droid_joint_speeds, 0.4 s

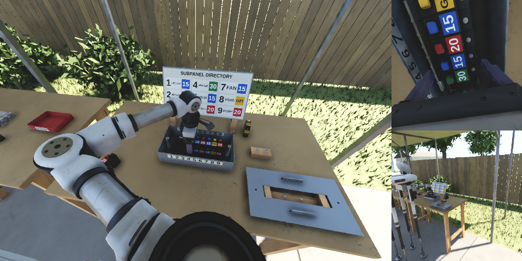R joints -73 95 90 116 85 87 46, 666 108 68, 0 -2 -100, -100 -2 0, 96. Torso joints 641. Base. Head 10 46. Camera 250 15 584, 69 12 -72, 18 -98 0

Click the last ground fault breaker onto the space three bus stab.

[0.30, 0.27, -0.24, -0.10, -0.28, 0.21, -0.21, 0.13, 0.000, 0.000, 0.000, 0.000, 0.00, 0.00]
